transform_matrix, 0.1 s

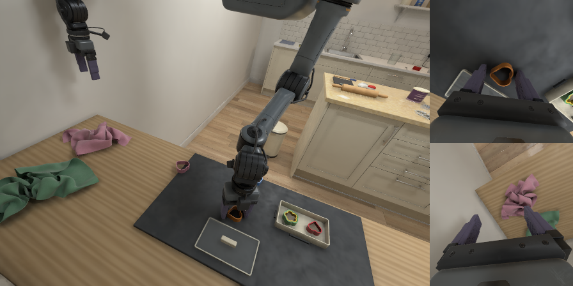R 465 -455 262, 0 0 -100, 0 100 0, 94. L 402 279 26, 0 0 -100, -74 67 0, 64. Base. Camera 760 420 570, -65 -47 -60, -65 75 12
right matrix: -1.000 0.001 0.000 0.465 0.001 1.000 0.000 -0.455 0.000 0.000 -1.000 0.262; gripper: 0.094
left matrix: -0.670 -0.743 0.002 0.402 -0.743 0.670 -0.001 0.279 -0.001 -0.002 -1.000 0.026; gripper: 0.064
base: 0.000 0.000 0.000

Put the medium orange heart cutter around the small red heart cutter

left matrix: -0.670 -0.743 0.003 0.402 -0.743 0.670 0.000 0.280 -0.002 -0.002 -1.000 0.026; gripper: 0.024
